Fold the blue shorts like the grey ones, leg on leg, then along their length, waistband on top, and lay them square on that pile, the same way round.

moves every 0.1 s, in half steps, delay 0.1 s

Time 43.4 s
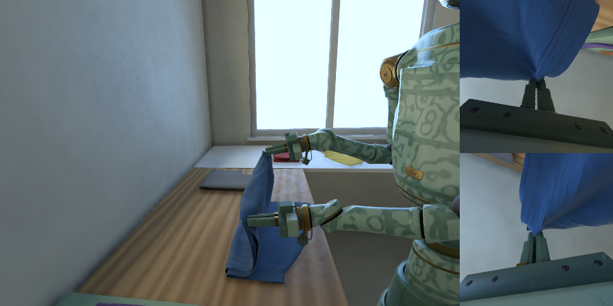C515 R528568498404522515498551414003e652575490 L506595413402514515485501401006e616568364

R458464505488502487500 L472474504496500472500
R454466507487502485500 L468476506495500474500
R447466507487504485500e410486528 L466476507497500477500
R445468507487504483500 L464476507497500477500
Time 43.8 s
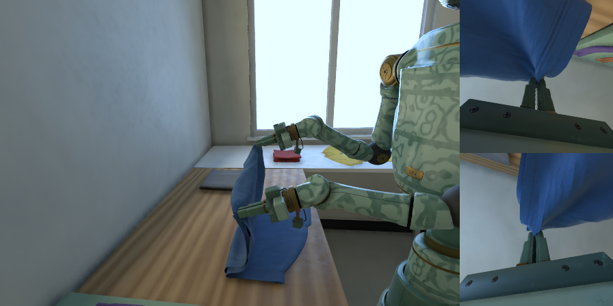C515 R517560500407534514501542409003e631574496 L499589414407534514485500401006e608563365

R447470509485504483500e407478503 L464474505497500477500
R447468509485506483500e405478476 L462472504497500477500
R448472505487506483500e410476462 L464476505499500477500
R452492506491504486500e431476471 L464494505497500483500
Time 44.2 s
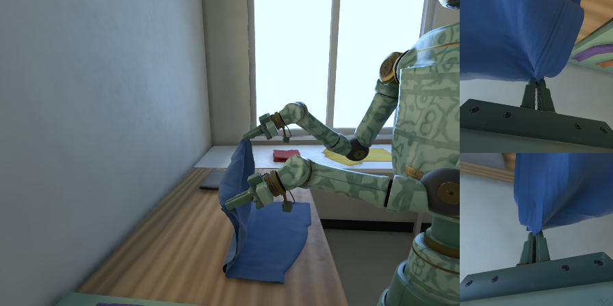C515 R507554502412545514503533406003e616570495 L491584415413547513485500401006e600557368

R458514505496500491500e454484474 L466514507499500487500
R461524508498500491500e463488470 L468522507498500489500
R464522505500500492500 L470522506500500492500
R477512501 L481512502
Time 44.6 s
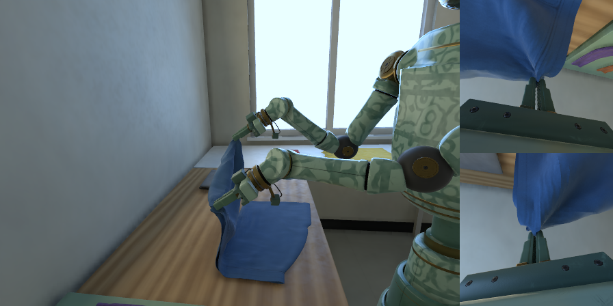C515 R496556504417555513504529404003e602565488 L483586417419557512485500401006e589544375

R494504501 L494504499500500498500
hold
hold
hold
